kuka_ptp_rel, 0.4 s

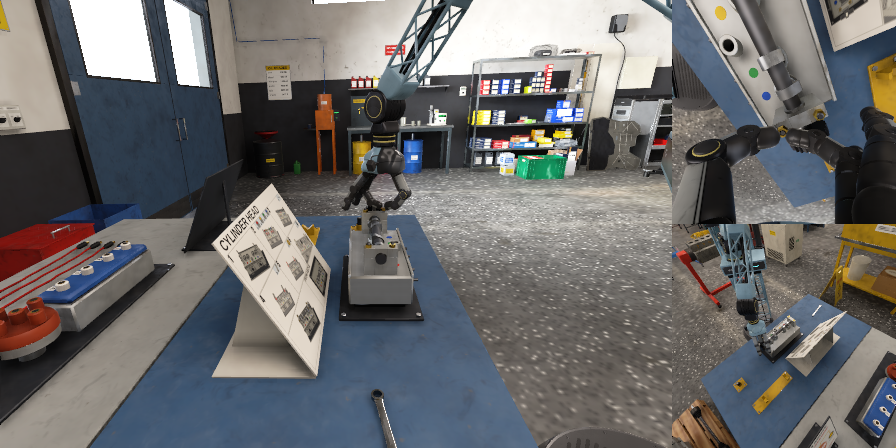R joints -26 49 -23 97 28 39 -18, 753 121 175, 1 0 -100, 99 12 1, 6, tips 0 -17 158, 30 105 171, 0 12 160, -30 104 172. Torso joints 709. Base. Camera 256 944 465, 60 -73 -33, -78 -62 -3

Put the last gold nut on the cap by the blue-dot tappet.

PTP_REL {A1 -6.44, A2 2.72, A3 -9.55, A4 0.09, A5 10.75, A6 3.43, A7 34.96}
GRIP(0.0)
